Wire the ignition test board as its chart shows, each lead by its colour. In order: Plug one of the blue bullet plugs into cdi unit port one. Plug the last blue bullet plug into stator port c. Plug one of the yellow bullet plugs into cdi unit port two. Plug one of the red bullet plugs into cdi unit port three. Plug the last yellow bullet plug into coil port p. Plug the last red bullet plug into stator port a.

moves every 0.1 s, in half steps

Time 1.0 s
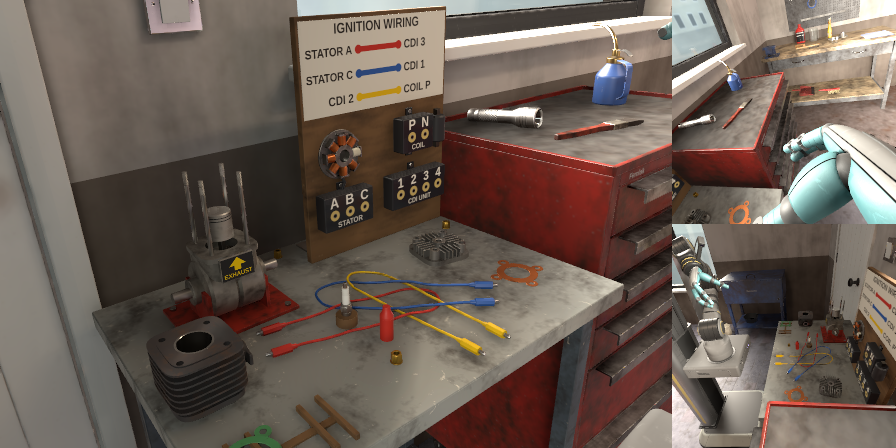C523 R587511387454560566588520543080t513490603i518589604m503590605e551527292

R500500503
B502496499
B506486497
B511471493
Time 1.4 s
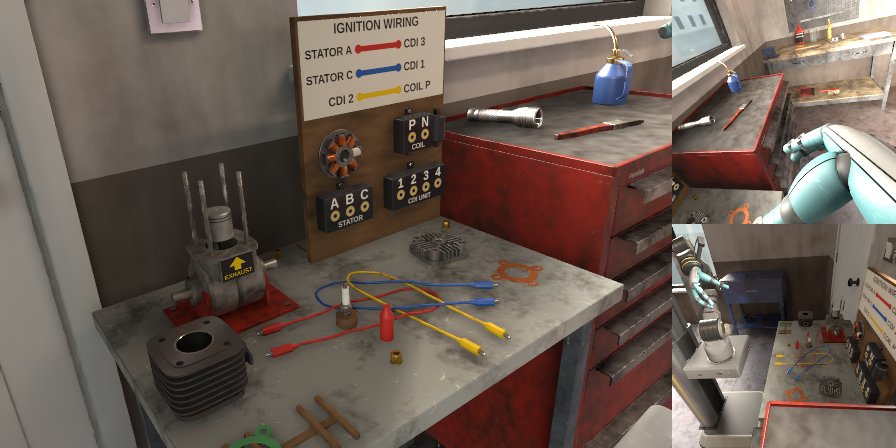C523 R589511389455559566588520543080t513490603i518589604m503590605e551527293

B516457490
B520447488
B523442487
B523441487
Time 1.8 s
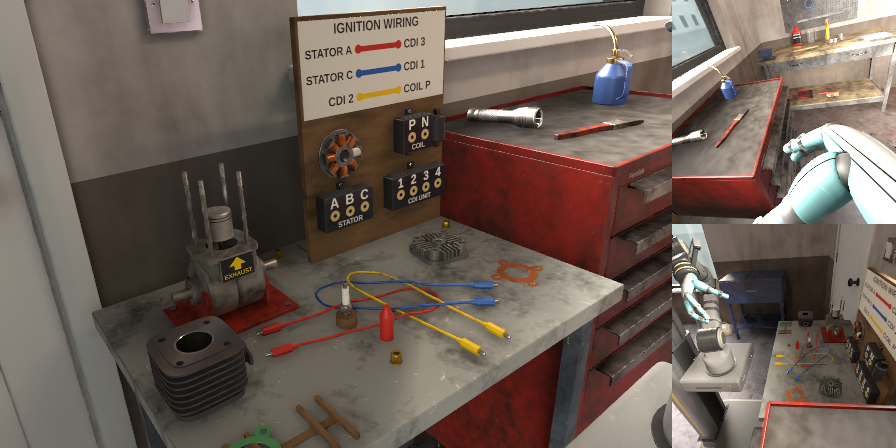C523 R603512410457559568590520540080t513490603i518589604m503590605e561527313

B521445488
B517454489
B513467492
B507482496
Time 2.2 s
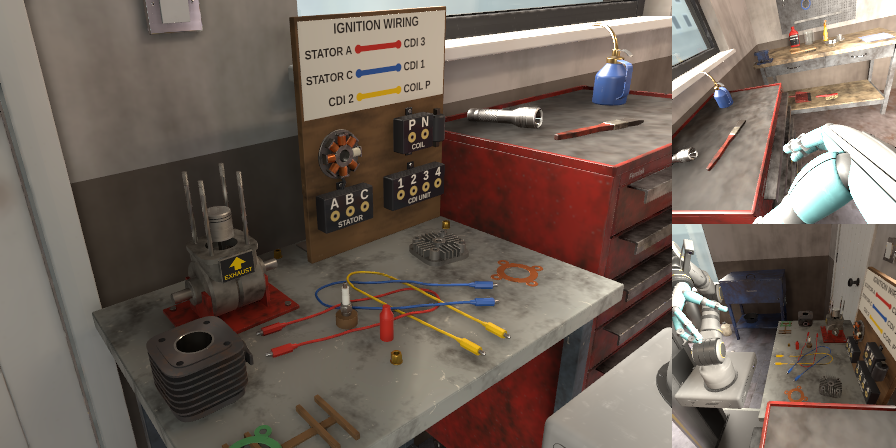C523 R614512426458560569591520537080t513490603i518589604m503590605e570527332

hold
hold
hold
hold
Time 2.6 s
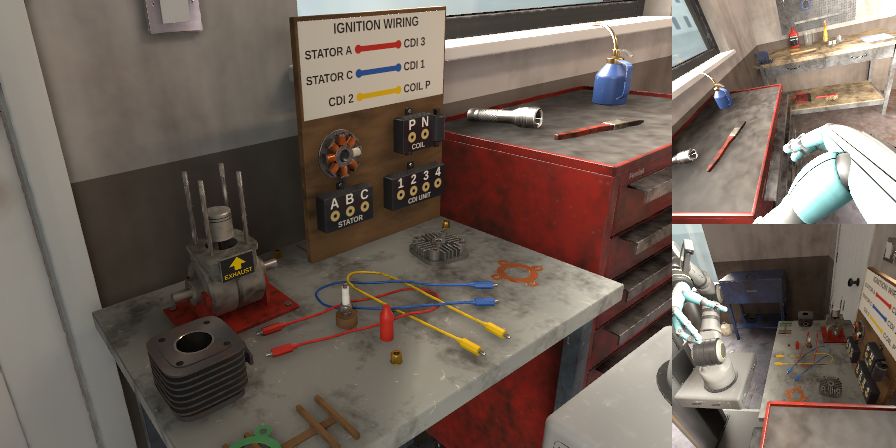C523 R614511426459559569591520537080t513490603i518589604m503590605e571527333

hold
Rm500499500
Ri498500500m500484499
Ri496500500m500463488
Ri496500500m501452468
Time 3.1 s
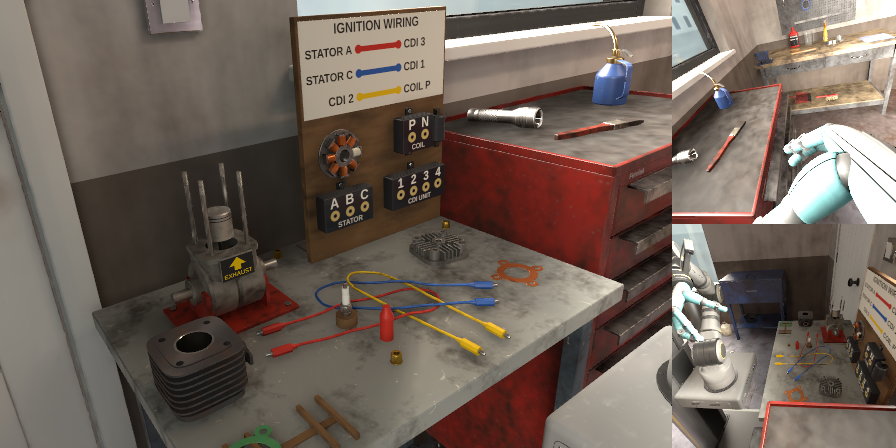C523 R614511426459559569591520537079t513490603i516589604m503574604e571527333

Ri497500500m502462462
Rm502482471
hold
Rm500498494
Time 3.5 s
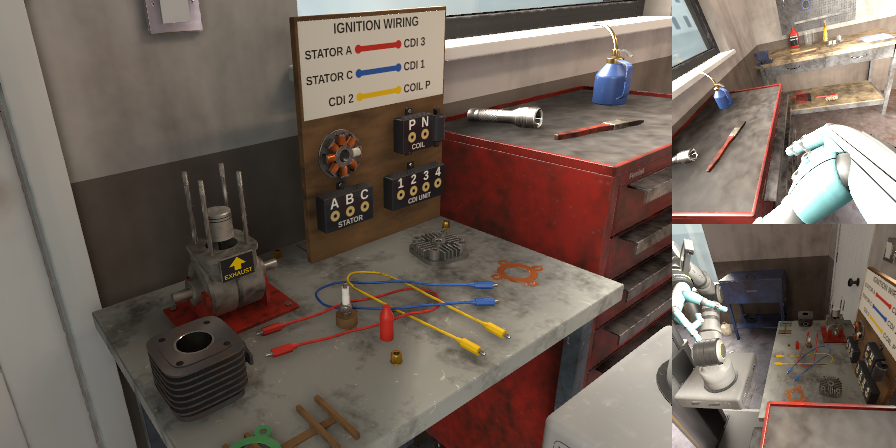C523 R614511426459559569591520537061t513490603i513589604m505537568e571527333

Rm500499496
R493510503t500506501i499495501m500500497
R481526508t500509500i499490498
R460552512497494497500t500512495i500489495
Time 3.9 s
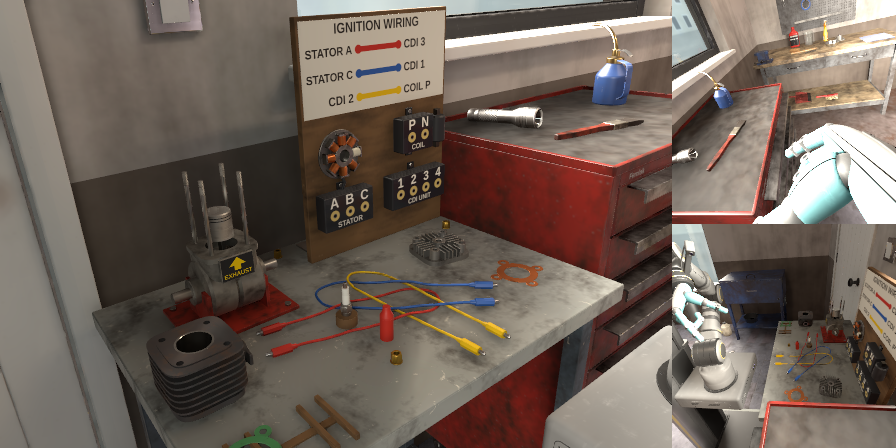C523 R613513426459559569591520537053t513494604i513584605m505537563e571528332

R440578518491486492500t500513489i500487488
R422600522483474485500t500512487i500489488
R412614525475462476500t500510490i500490491e506530469
R406620524469450466500t501511495i501490497e505522481
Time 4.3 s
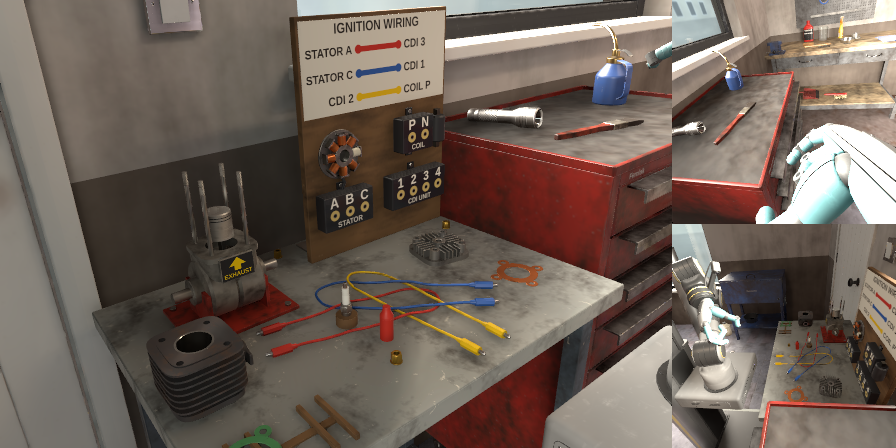C523 R602527429456567560587517546030t513509592i513568592m505537563e570534328

R402622525465442457500t501510498i501490499e502510490
R401622527461438446500t501510499i501495500e500500500
R399622525460434438500t500502500i501495500e499490508
R399620525459434430500e497482515
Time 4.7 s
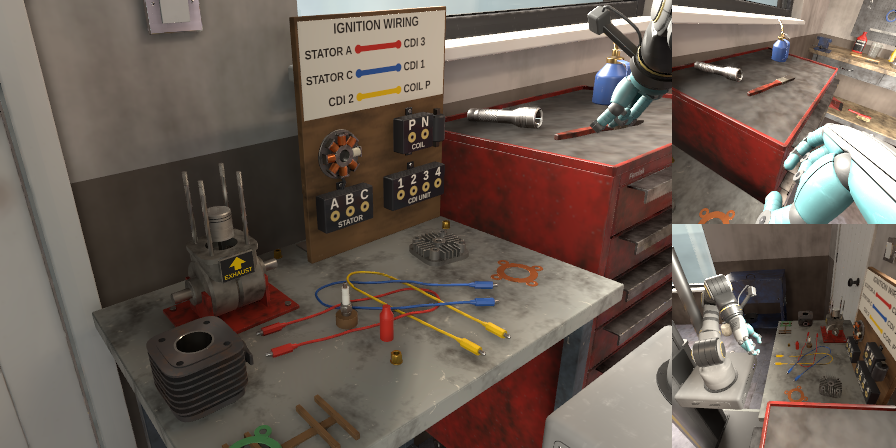C523 R587547431462587531572507569016t514520590i514560591m505537563e570536327

R399618525458436426500i500497500e502470522
R399614525461438421500t500501500e497466531
R398614524464440418500t501503500e486472540
R397618522467440418500t500501500e465490546
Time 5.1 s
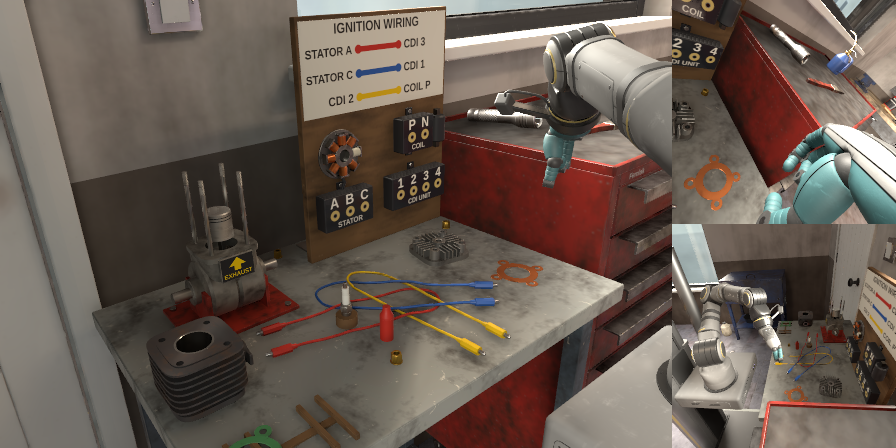C523 R572566434498600503546499589015t514519591i514557591m505537563e569531331

R397626522471442420500t500505498i501494498m500500498e447512549
R403632520476448426500t500502500i500500501m500500499
R414636518482454437500t501505499i501496499
R435624512487468456500t500500501i499503501m500500501
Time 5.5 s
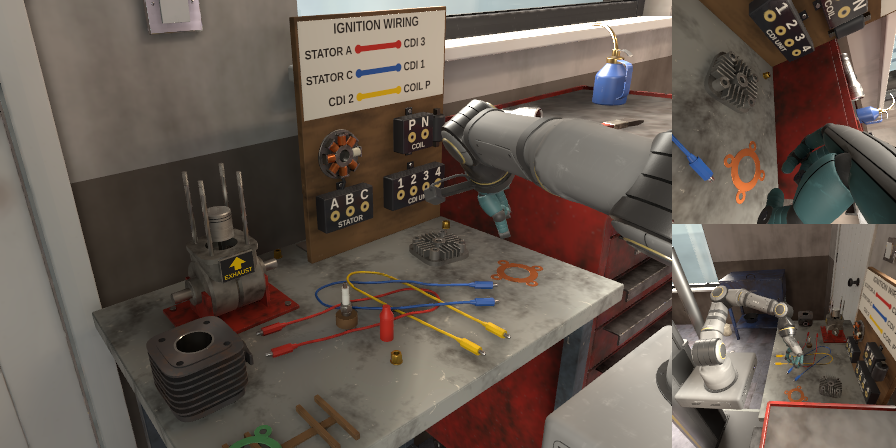C523 R558586437540591494518499598011t514522590i515555591m505537561e560535338

R458602508494480477500
R479570506
R491538505t500499500i500501500
hold
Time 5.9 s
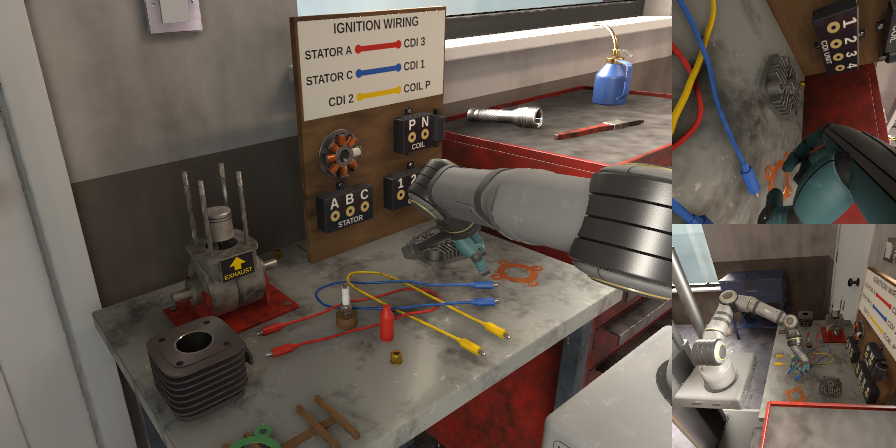C523 R553600438550586495509500600012t514522591i514557592m505537562e555541341

hold
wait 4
R503498503
hold
hold
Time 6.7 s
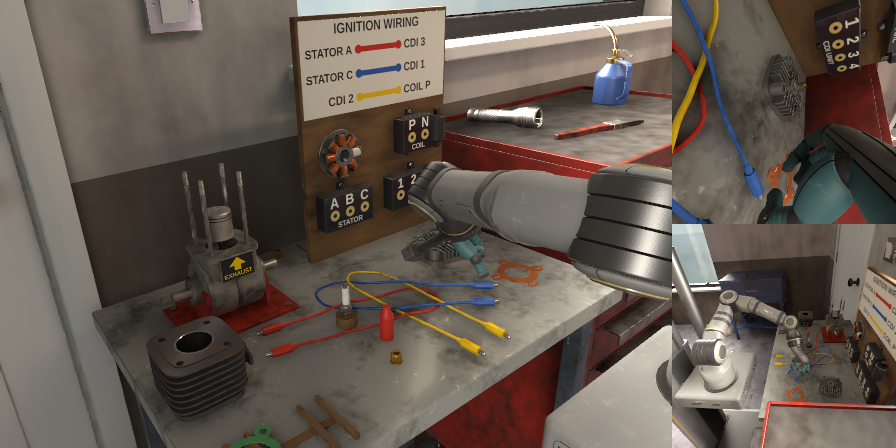C523 R553600438550587496509500600012t514522591i514557591m505537562e555540341

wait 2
R501502502
R501508502
R500512503
R501514504499498498500
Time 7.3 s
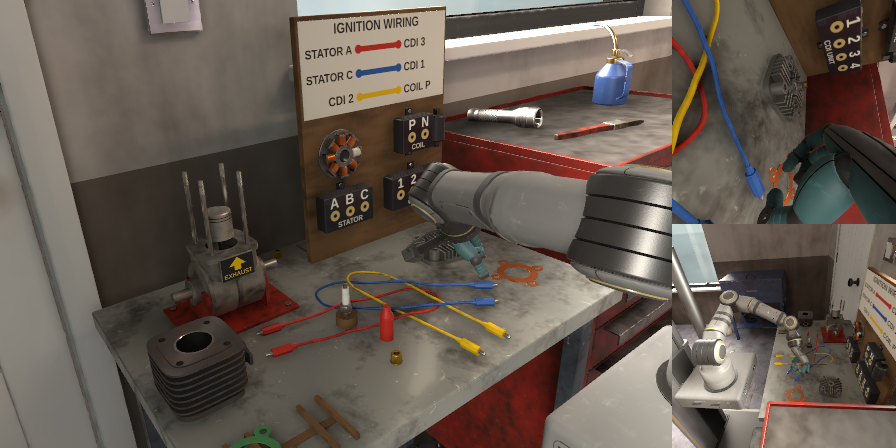C523 R553601438550587496509500600012t514522591i514557591m505537562e554541341

R501516504
R501516504
R503516503
R501516502
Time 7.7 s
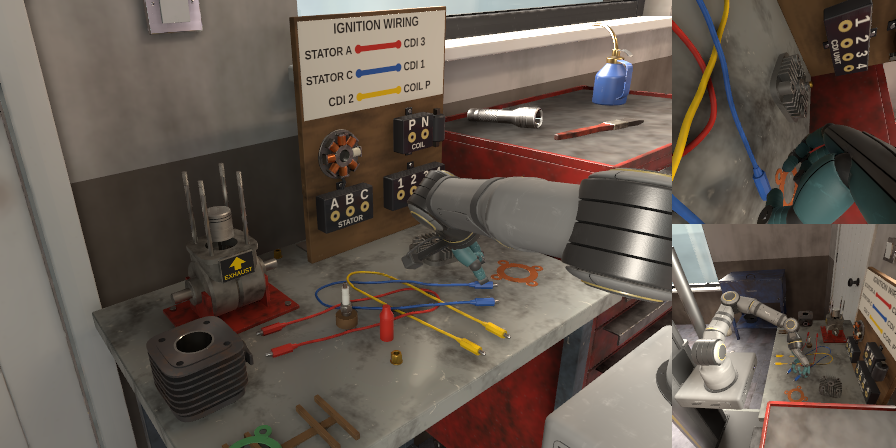C523 R553603438550586496508500600012t514522591i514557591m505537562e554542342

R501516502
R500514503
R500514503
R500514503
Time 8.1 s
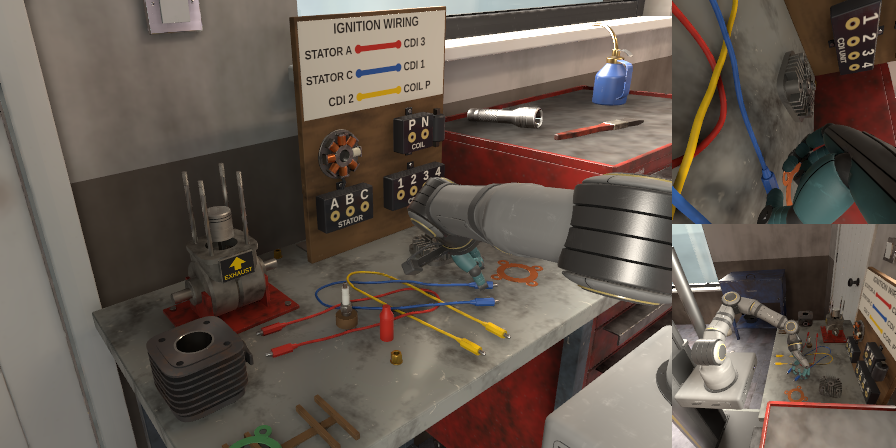C523 R553606438550586496508500600012t514522591i514557591m505537562e553542342

R501516502
R501516502
R501516502
R501514502
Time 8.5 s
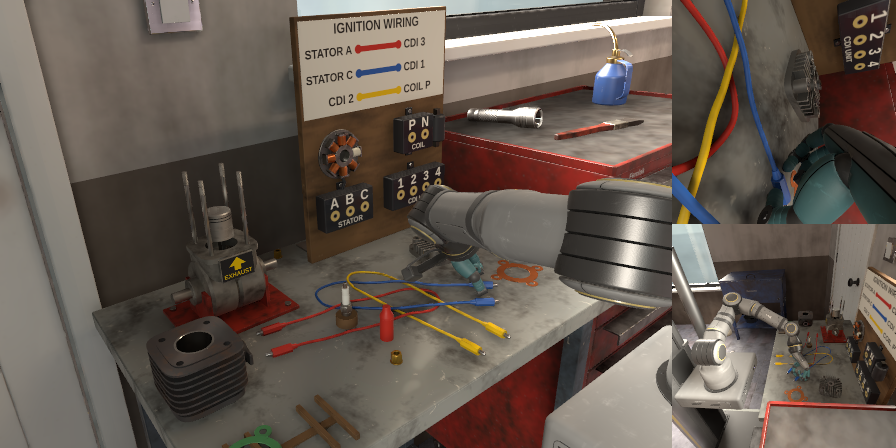C523 R553608438550586496508500600012t514522591i514557591m505537562e553544342

R501514502
R501498502
hold
hold
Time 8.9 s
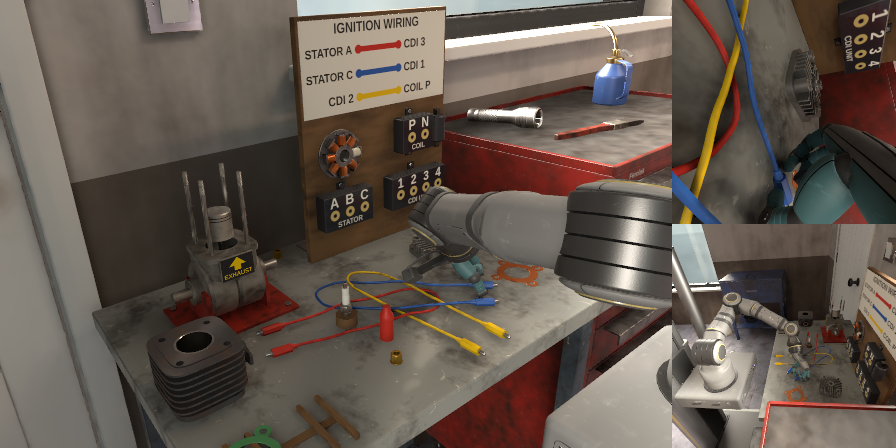C523 R553608438550586496508500600012t514522590i514557591m505537562e553544343

Ri500501501
hold
R501500502
Rt500505500i500495500
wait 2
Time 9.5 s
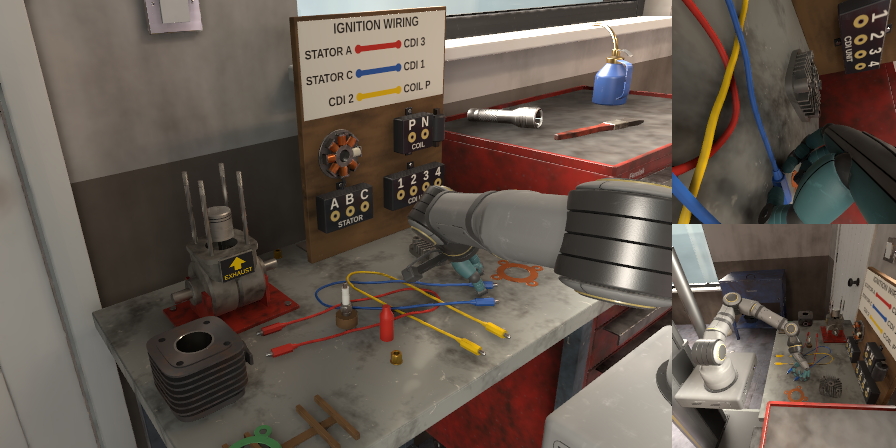C523 R553608438550586496508500600008t514525591i515554592m505537562e553543343

Ri501495500
Ri501495500
Rt500501500
Rt500502500i500495500
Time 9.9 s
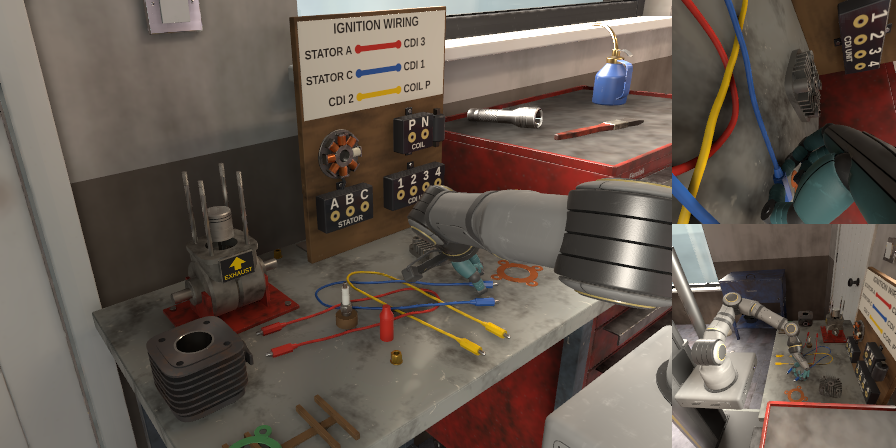C523 R553608438550586496508500600004t514527591i515550592m505537562e553543343

Rt501503498i501496498m500500499
Rt502509495i502491495m500500497
Rt502514491i503487490
R500498500t501510495i501490494m500500497
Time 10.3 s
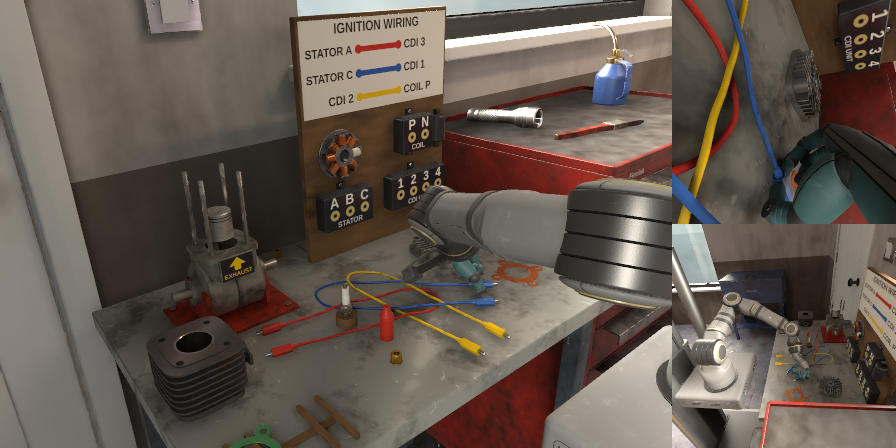C523 R553608438550586496508500600002t515528590i516548591m505537560e553543343

R500490500t501508496i501492495m500500497
R501478502t501504498i501495497
R501464502m500500497
R501454502t500504498
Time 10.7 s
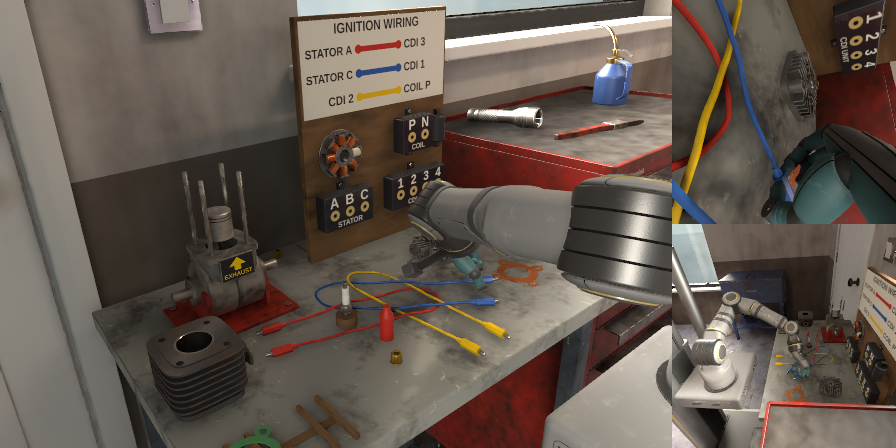C523 R553606438550586496508500600002t515528590i516548591m505537557e553542342

R501444502i501495498m500500497
R501448502t500507498i501494498
R503462503
R501482502i501493497m500501498
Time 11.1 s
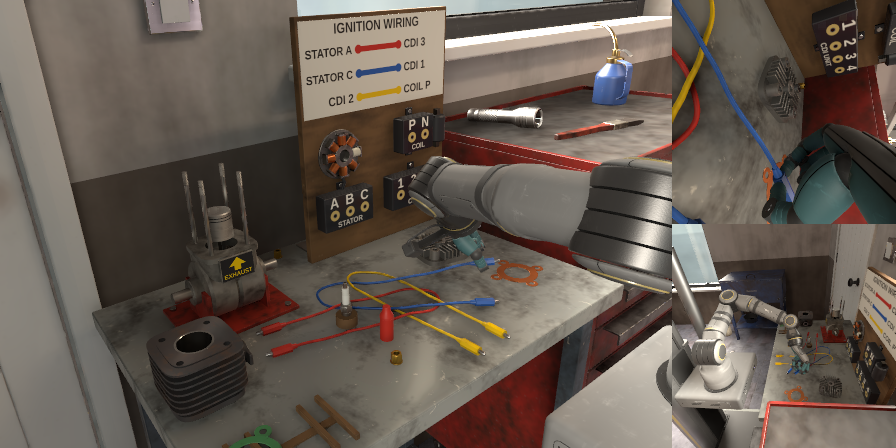C523 R553598438550586496508500600002t514528590i516548591m505537554e555539342

hold
hold
hold
Re505488503
Re515460516
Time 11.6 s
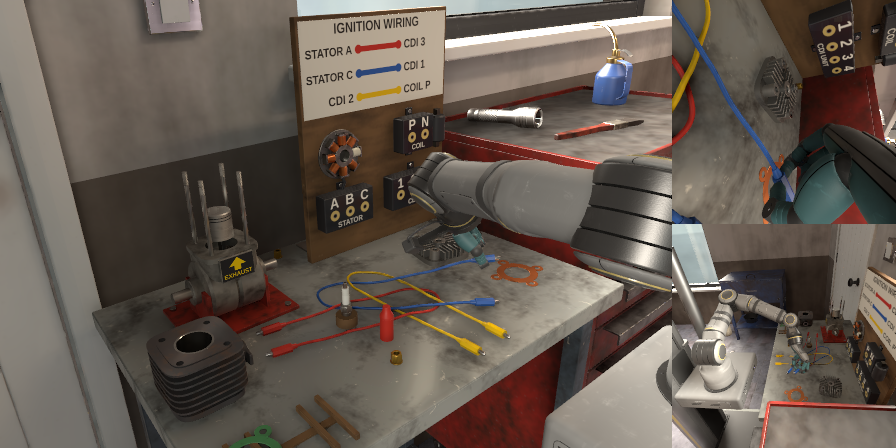C523 R553597438550586496508500600002t514528590i516548592m505538553e555539342

Re527434530
Re536420541
Re541420547
R500500503e543424553
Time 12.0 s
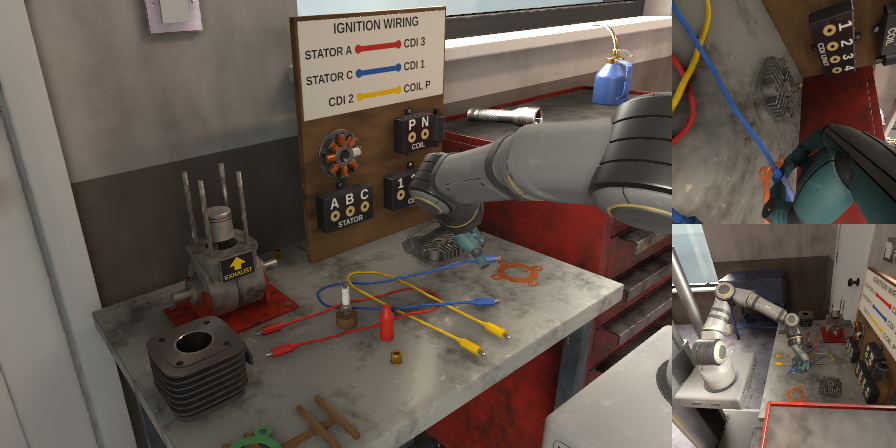C523 R553597438550586495508500600002t514528590i516548592m505538553e560528347

Re544428557
R500498503e545434559
R498480504e543446547
R498458507501498502500e542458530
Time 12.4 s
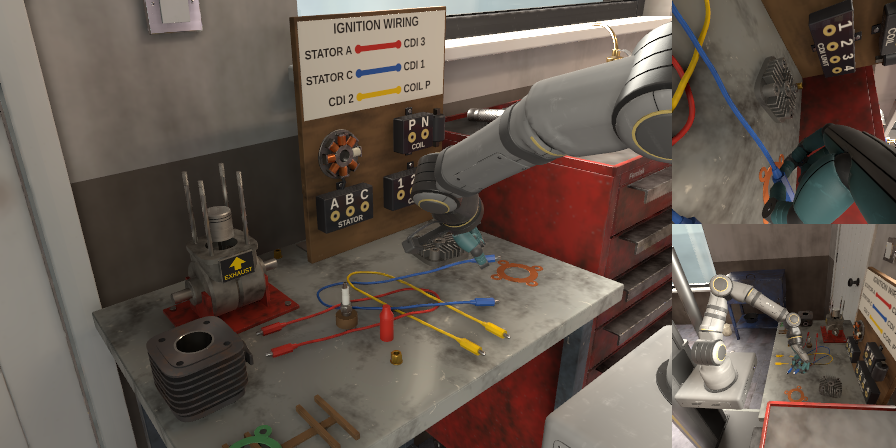C523 R553597438550586495508500600002t514528590i516548592m505538553e567517356

R493430516508478506500
R490412523516454513500
R488410530523426515500
R487420531528408516500t502508496i502491495
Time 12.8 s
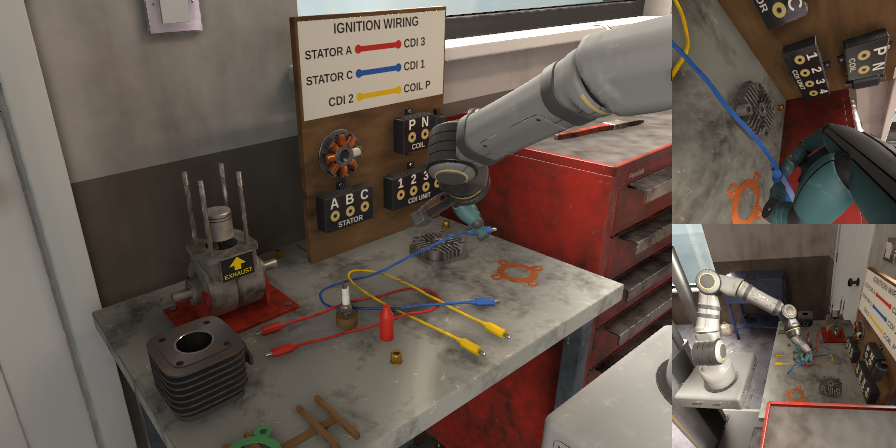C523 R552586441546588507495495600002t514528590i516548592m505538553e580510355

R487434534530398509500t502510495i502490494
R484444534531392503500t502512494i502488493
R482448538529390497500t502513494i501487492
R482452541525392490500t502514493i500486491
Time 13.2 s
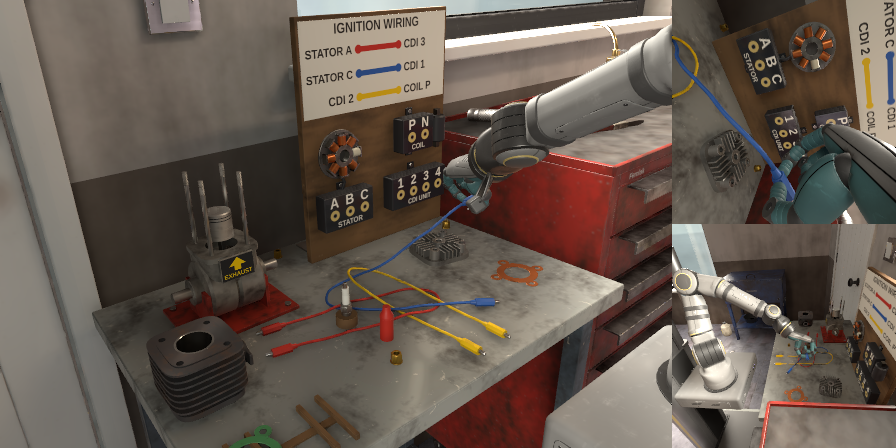C523 R548574448525585546438478575002t514528590i516547592m505538553e593507348

R485462538518408488500t503515492i503486490
R490474532513432487500
R493486526507450489500
R493492523504462489500
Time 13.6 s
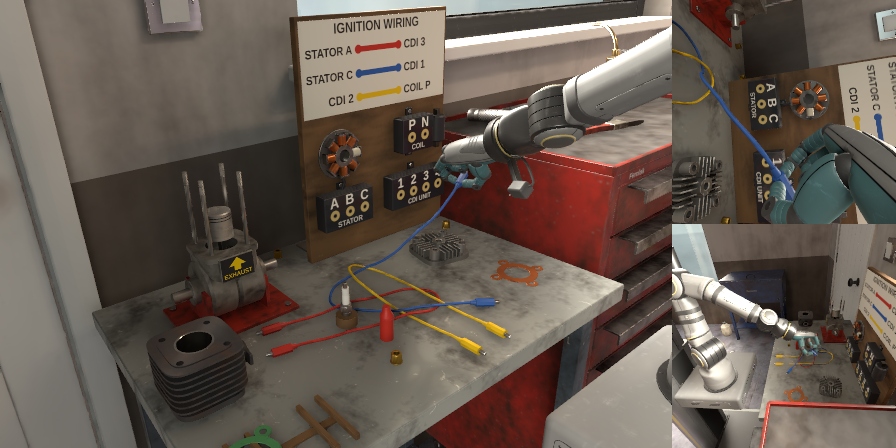C523 R545569454507580560411478539002t515528590i515547592m505538553e606503358

R495494522501464489500t501514493i503487491
R493492523501466489500t501510496i502490494
R491492533498450481500t500506497i501493496m500500499
R484496547496430473500
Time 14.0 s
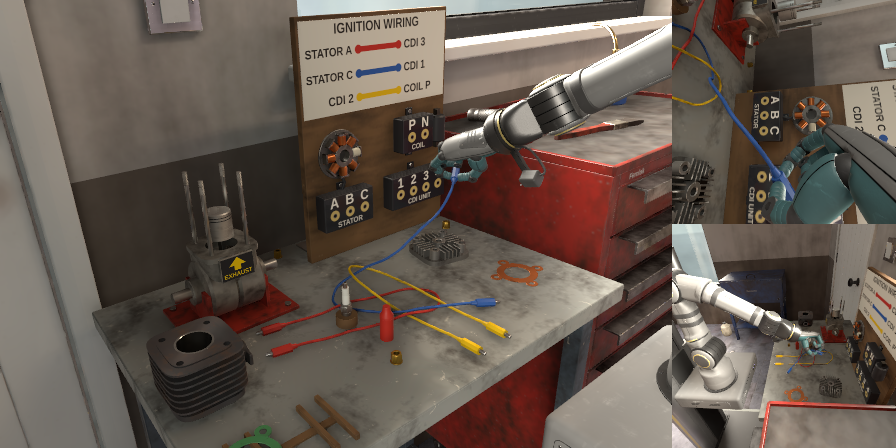C523 R544568457500579562404482523002t515528590i516547592m505538553e609502366

R481504562488410466500
R477516570483400463500t501508497
R473526578477398462500i502492495m500500501
R467536583474402465500t501510496i502491494
